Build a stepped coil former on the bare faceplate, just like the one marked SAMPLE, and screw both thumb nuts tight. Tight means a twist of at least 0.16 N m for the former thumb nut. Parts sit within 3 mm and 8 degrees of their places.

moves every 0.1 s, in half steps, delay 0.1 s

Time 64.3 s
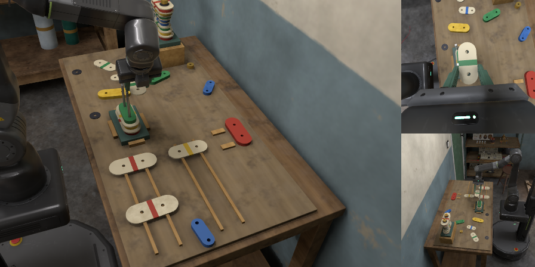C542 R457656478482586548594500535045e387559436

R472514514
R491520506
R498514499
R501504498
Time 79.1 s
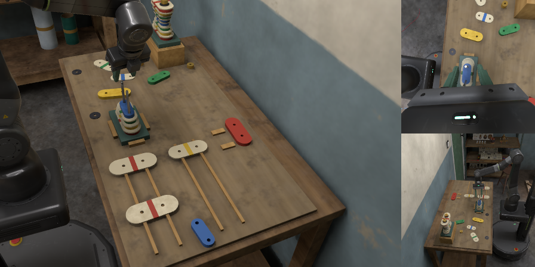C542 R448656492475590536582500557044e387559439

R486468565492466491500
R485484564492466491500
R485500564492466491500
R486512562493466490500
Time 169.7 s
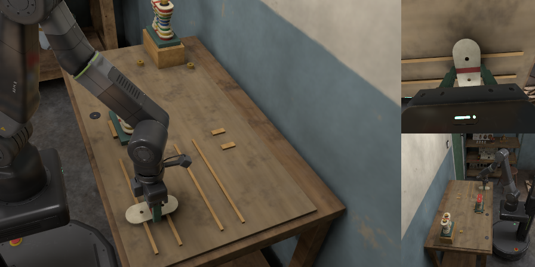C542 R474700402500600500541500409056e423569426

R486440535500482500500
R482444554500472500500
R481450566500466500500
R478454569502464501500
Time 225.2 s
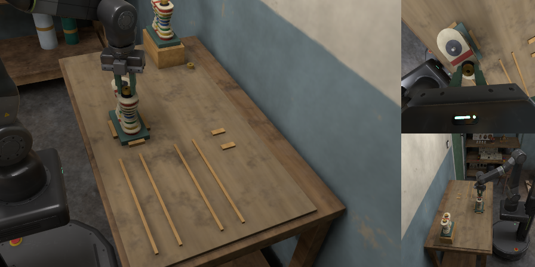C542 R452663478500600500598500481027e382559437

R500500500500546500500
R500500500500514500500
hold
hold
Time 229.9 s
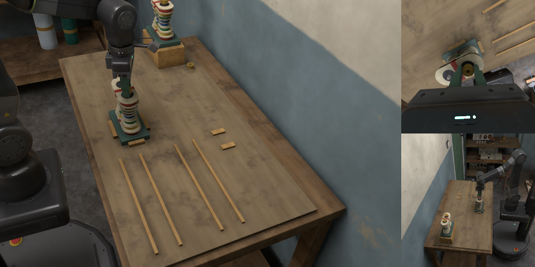C542 R452663478500600500503500400027e382558437

R500500500500558500500
R500500500500592500500
R500500500500604500500
R500500500500604500500
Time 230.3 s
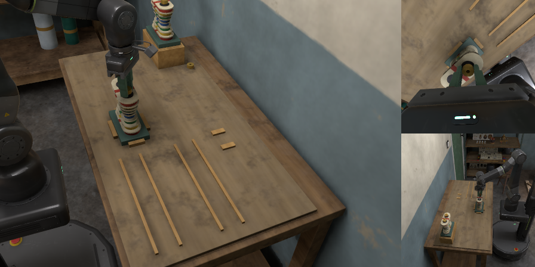C542 R452663478500600500473500404027e382559437

R500500500500604500500
R500500500500606500500
R500500500500606500500
R500500500500604500500
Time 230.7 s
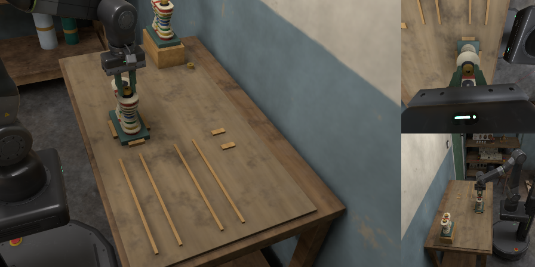C542 R452663478500600500408500461027e382559437

R500500500500604500500
R500500500500606500500
R498500499500606500500
R498500499500606500500
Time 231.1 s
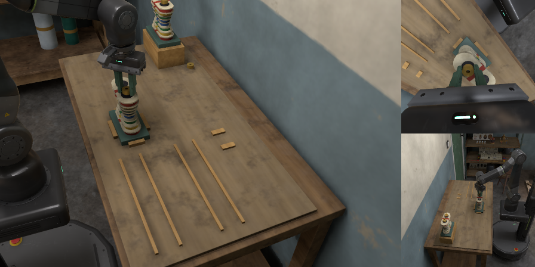C542 R452663478500600500408500540027e383559438

R498500499500604500500
R498500499500604500500
R500500500500606500500
R500500500500606500500
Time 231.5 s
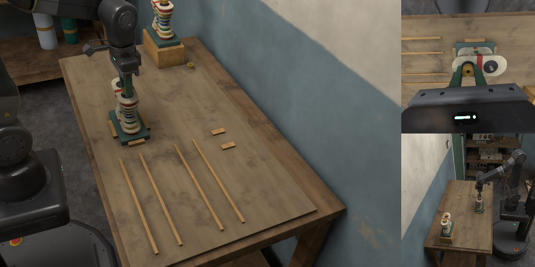C542 R452663478500600500464500593027e383559437

R500500500500604500500
R500500500500604500500
R500500500500606500500
R500500500500606500500
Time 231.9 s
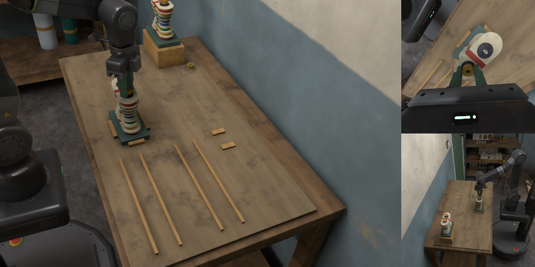C542 R452663478500600500543500590027e383559438

R500500500498606499500
R500500500498604499500
R500500500500604500500
R500500500500606500500
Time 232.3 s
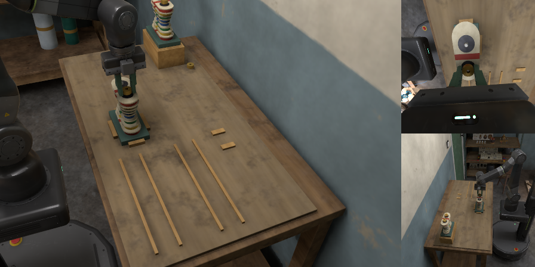C542 R452663478500600500595500532027e383559438

R500500500500606500500
R500500500500588500500
R500500500500548500500
hold
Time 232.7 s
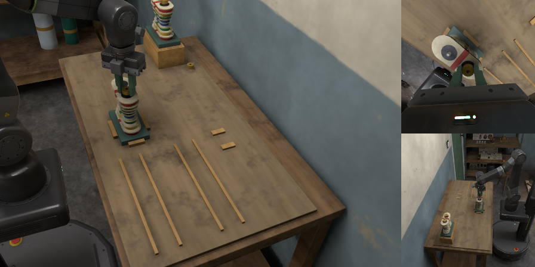C542 R452663478500600500591500458027e383559438

hold
R500500500500500500510
hold
hold
hold
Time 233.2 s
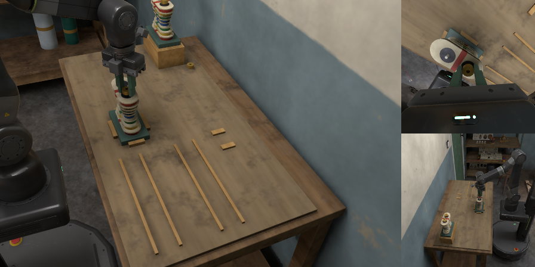C542 R452663478500600500588500453027e383559438

hold
hold
R498498499500496500500
R498498499500464500500
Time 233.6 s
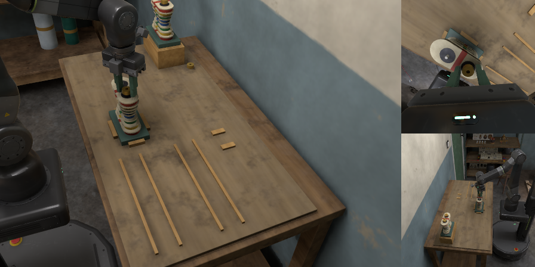C542 R452663478500600500588500453037e383559438

R500500500500422500500
R500500500500400500500
R500500500500396500500
R498500499500394500500
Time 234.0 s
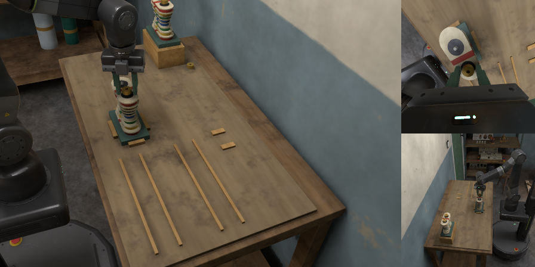C542 R452663478500600500599500510037e383559438

R498500499500394500500
R500500500500396500500
R500500500500396500500
R501500498500394500500
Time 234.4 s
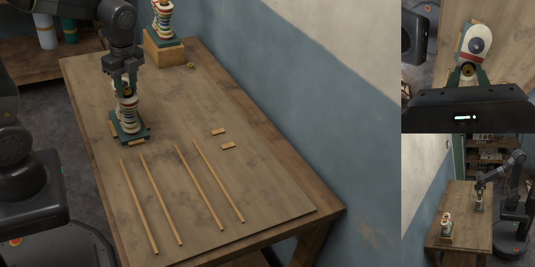C542 R452663478500600500562500579037e382559437

R500498497500394500500
R498498499500396500500
R500500500500396500500
R500500500500394500500
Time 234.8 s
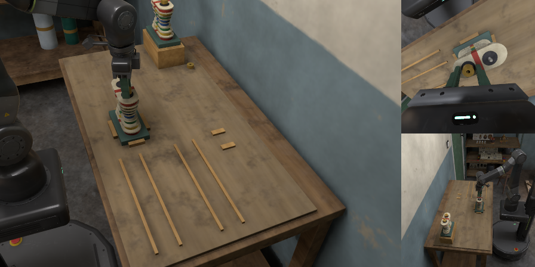C542 R452663478500600500486500599037e382558437

R500500500499394502500
R500500500500394500500
R500500500500396500500
R498498499500396500500
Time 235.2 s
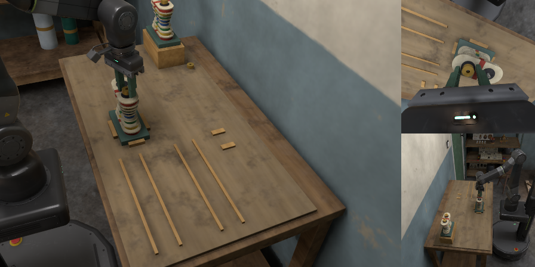C542 R452663478500600500419500558037e383559437

R498500499500394500500
R500500500500394500500
R500500500500396500500
R500498500500396500500
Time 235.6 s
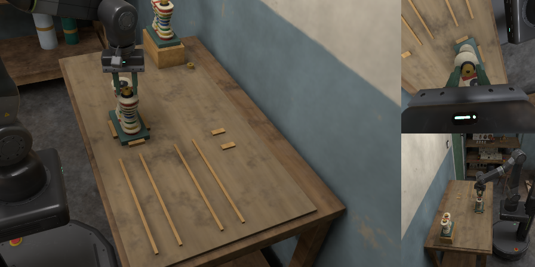C542 R452663478500600500402500482037e383559438

R498498499500394500500
R498500499500394500500
R501500498500396500500
R501500498500396500500
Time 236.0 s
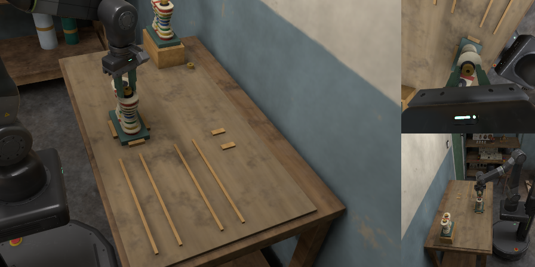C542 R452663478500600500445500417037e383559438

R500500500500398500500
R498500499501430498500
R500498500501472498500
hold
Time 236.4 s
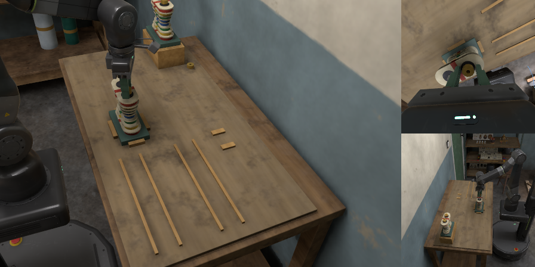C542 R452663478500600500503500400037e382559437

R500500500500500500477
hold
hold
hold
hold
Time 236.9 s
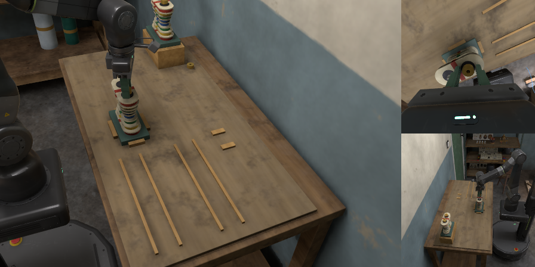C542 R452663478500600500503500400031e382559437

hold
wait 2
R498500499500546500500
R498500499500592500500
R500500500500608500500
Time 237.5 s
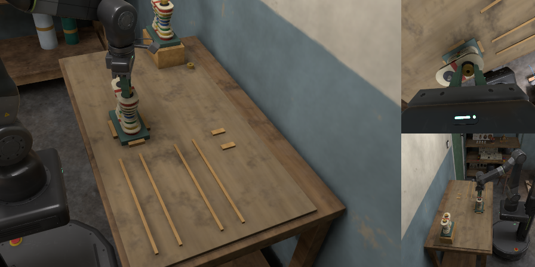C542 R452663478500600500489500401026e382559437

R500500500500608500500
R500500500500608500500
R500500500500608500500
R500500500500608500500
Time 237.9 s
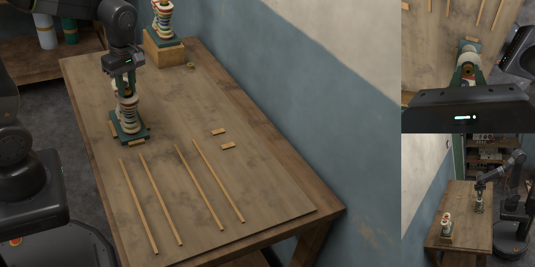C542 R452663478500600500420500440026e383559438

R500500500500608500500
R500500500500610500500
R500500500500610500500
R500500500500608500500
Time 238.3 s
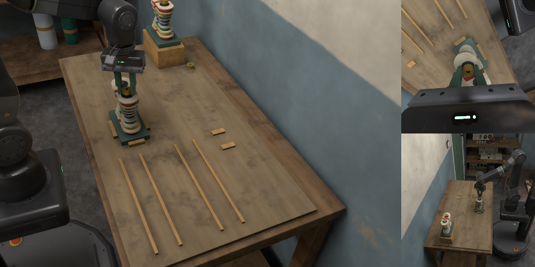C542 R452663478500600500402500519026e383559438

R500500500500608500500
R500500500500608500500
R500500500500608500500
R500500500500608500500
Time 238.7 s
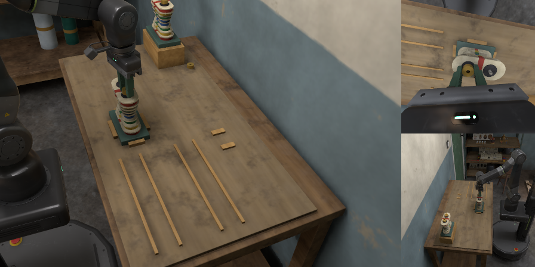C542 R452663478500600500448500585026e383559438

R500500500500608500500
R500500500500608500500
R500500500500608500500
R500500500500608500500
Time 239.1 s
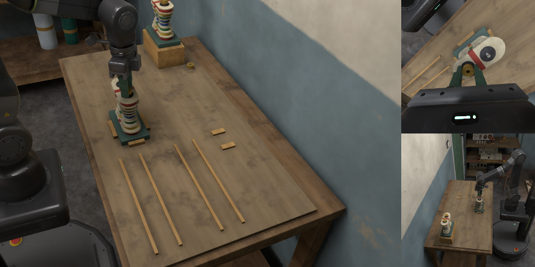C542 R452663478500600500527500596026e383559438

R500500500500606500500
R500500500500596500500
R500500500500584500500
R500500500500568500500
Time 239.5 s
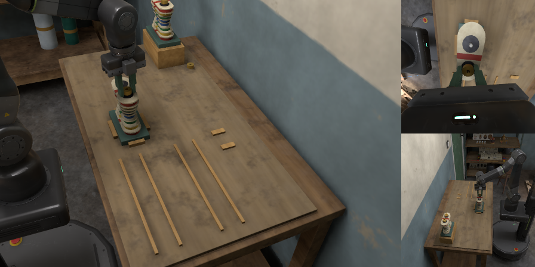C542 R452663478500600500587500549026e383559438

R500500500500556500500
R500500500500546500500
R500500500500538500500
R500500500500530500500
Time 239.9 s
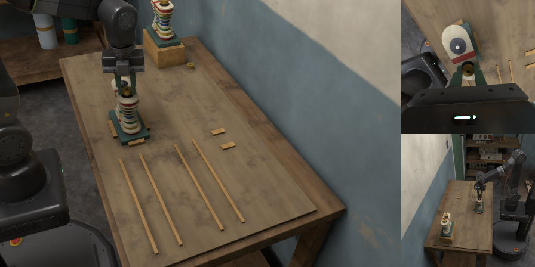C542 R452664478500600500600500510026e383559437

R500500500500524500500
R500500500500516500500
R500500500500508500500
R500500500500506500500
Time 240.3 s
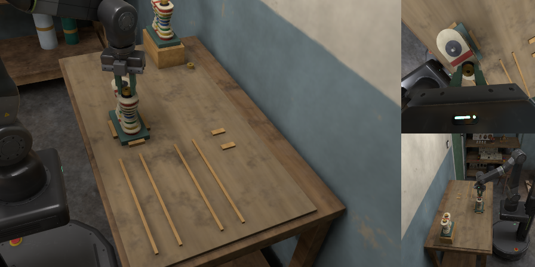C542 R452664478500600500599500489026e383559437

R500500500500506500500
R498500499500506500500
R498500499500506500500
R498500499500506500500
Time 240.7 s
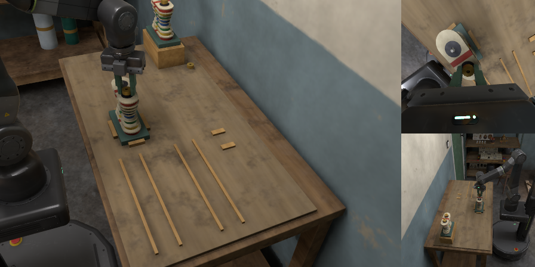C542 R452664478500600500599500487026e382559437

R498500499500506500500
R498500499500506500500
R500500500500500500500
R500500500500498500500
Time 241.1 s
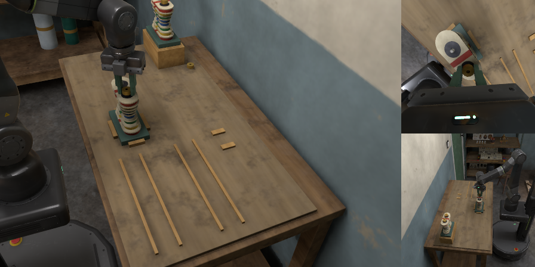C542 R452664478500600500599500484026e382559437

hold
hold
hold
R498500499500498500516
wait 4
R500498500
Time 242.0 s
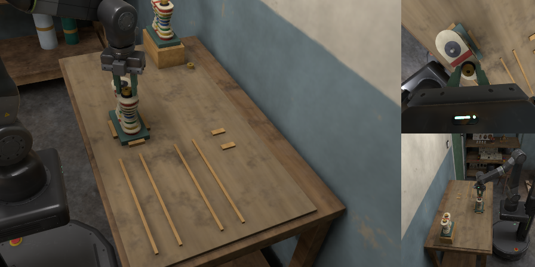C542 R452664478500600500599500485043e382559437

hold
hold
hold
R502474501
R506448509500498500500
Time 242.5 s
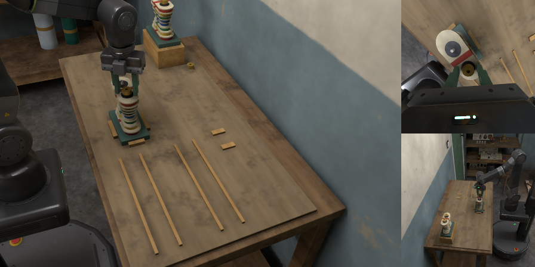C542 R452663478500600500599500486042e382559437

R515440534503492500500
R529450562506486499500
R539484579506482499500
R543518587507478500500
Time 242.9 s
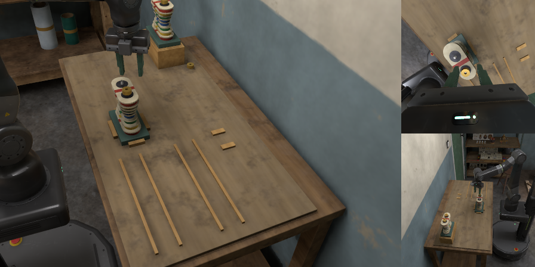C542 R456651488501600503600500493042e383559438

R545534591507478500500
R543538590507478500500
R543538590507478500500
R543536587507478500500
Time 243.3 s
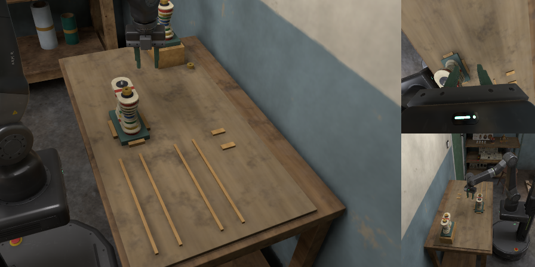C542 R466659508499600507599500510042e396562452

R543538587507478500500
R544538588509478502500
R544536588509480502500
R543536587507480500500
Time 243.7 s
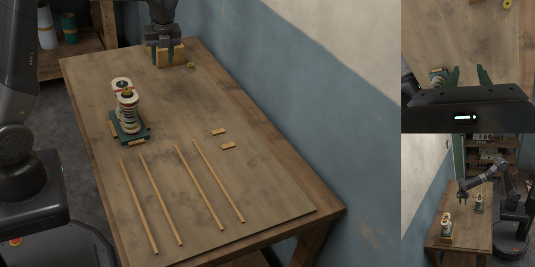C542 R475667527496599512596501527042e409569468

R540536587507478500500
R541536588509478502500
R543536587509478502500
R543536587509478502500
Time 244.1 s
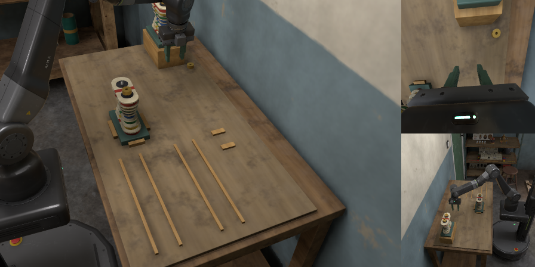C542 R483674545493599515592501540042e420580483

R542534584508480503500
R541534583508480503500
R536532575506482502500
R530528563506484502500
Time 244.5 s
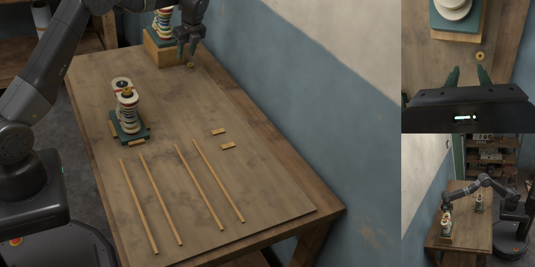C542 R494683566487597518583500556042e431597497

R520526540504490501500
R510526520503494500500
R502516507
hold
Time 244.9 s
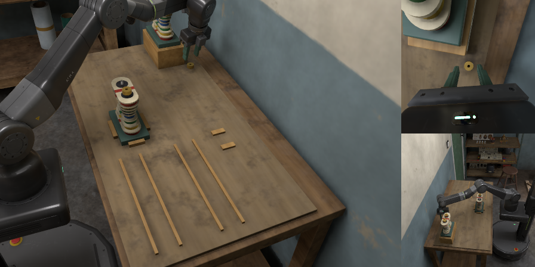C542 R497690575485597519578500562042e437611504

hold
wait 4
R498496496
hold
hold
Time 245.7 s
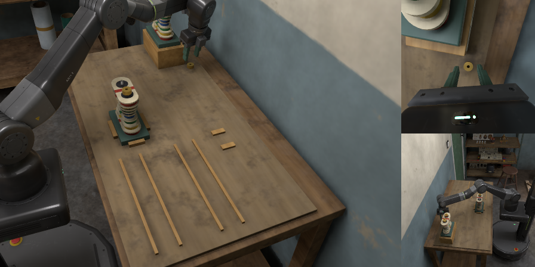C542 R497690575485597520579500562042e437611504

hold
R500518497
R499538494
R499542494
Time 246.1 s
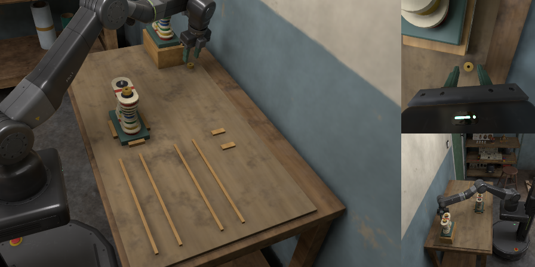C542 R497693574485597520579500562042e437611504

R500534497
R498522499
R498510499
hold
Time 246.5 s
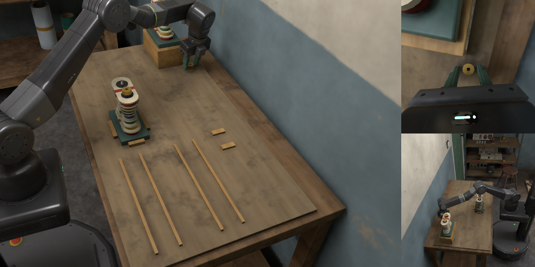C542 R498700574485597520579500562042e438614506

hold
R500498497500500500472
hold
hold
hold
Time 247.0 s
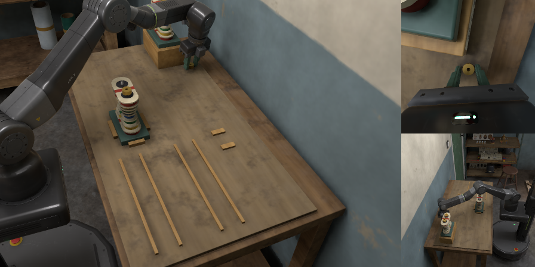C542 R498700574485597519579500562027e438614506

hold
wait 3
R498476493
R495458484
R488460456
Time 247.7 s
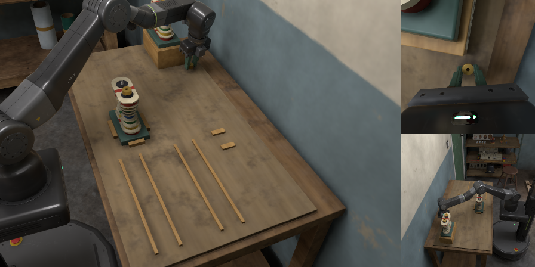C542 R497698574485597519579500562026e438613505

R480476430
R477488418
R476496422
R481510438
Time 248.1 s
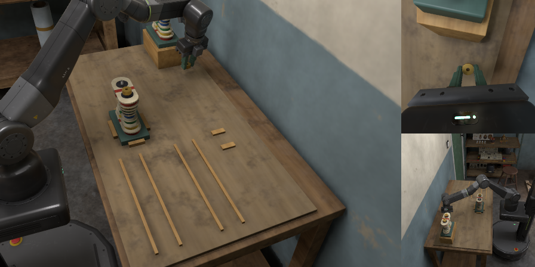C542 R494693561485597520579499562026e434600496

R486522455
R494528475
R497524490
R498516496
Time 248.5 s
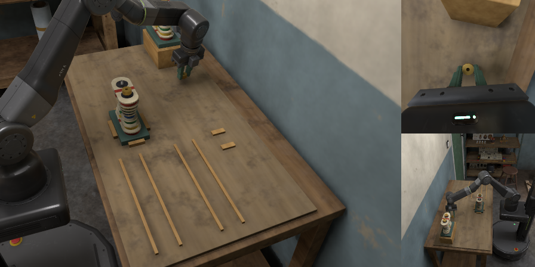C542 R491697551485597520579500562026e433595492

R498506499500500500516
hold
hold
R500498497
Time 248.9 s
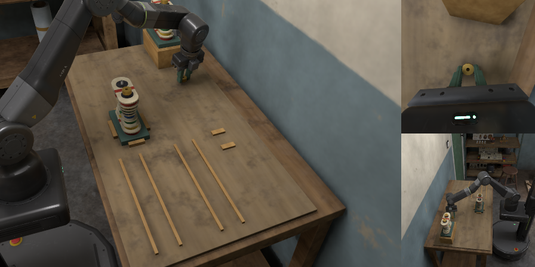C542 R491700551485597519579500562034e434596493

hold
hold
hold
R500476497497500498500
R498454499494500495500
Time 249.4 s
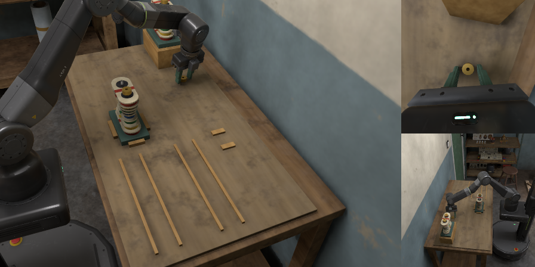C542 R491699551485597519579500562042e434596493

R497448500488502489500
R498458499481502486500
R498470499479500484500
R498482499482500487500
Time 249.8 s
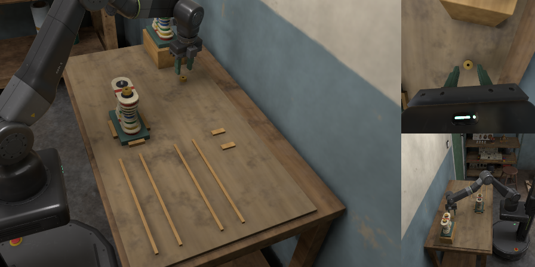C542 R491690551494599508579500561042e429593493

R500498497489500492500
R500512497492500494500
hold
hold
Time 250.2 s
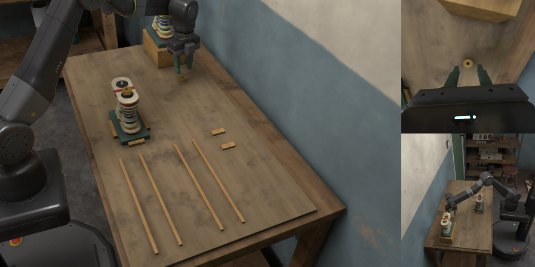C542 R491690551500600500579500561042e427593496

R498498496
hold
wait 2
R498518499
R497538498
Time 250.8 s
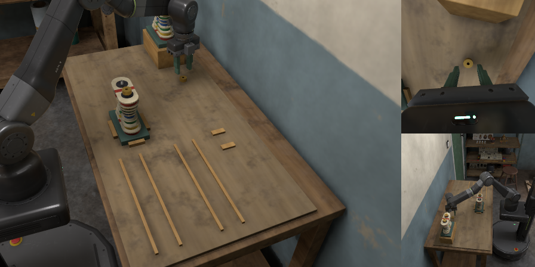C542 R491690551500600500579500561042e427593496

R498544499
R500536497
R500522497
R498510496
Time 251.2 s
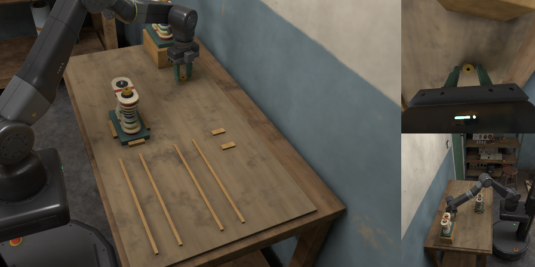C542 R491699551500600500579500561042e429597498

hold
hold
R498498499500498500472
hold
